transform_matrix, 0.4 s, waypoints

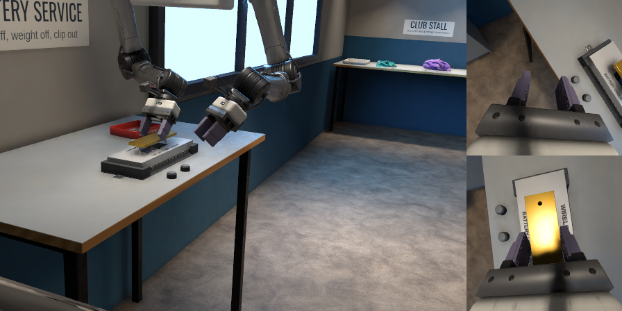R 266 22 89, 64 -6 -76, -10 -100 0, 54. L 441 249 145, 49 -51 -71, -72 -69 0, 46. Base. Camera 1587 646 442, -93 -26 -27, -29 96 5
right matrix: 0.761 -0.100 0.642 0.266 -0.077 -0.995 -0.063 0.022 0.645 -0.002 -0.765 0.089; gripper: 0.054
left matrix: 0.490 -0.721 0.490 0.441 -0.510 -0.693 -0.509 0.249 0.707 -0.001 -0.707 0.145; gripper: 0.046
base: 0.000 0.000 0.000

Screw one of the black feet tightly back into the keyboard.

right matrix: 0.760 -0.100 0.642 0.267 -0.077 -0.995 -0.063 0.021 0.645 -0.001 -0.764 0.087; gripper: 0.044
left matrix: 0.490 -0.721 0.490 0.441 -0.511 -0.693 -0.509 0.249 0.707 -0.001 -0.707 0.145
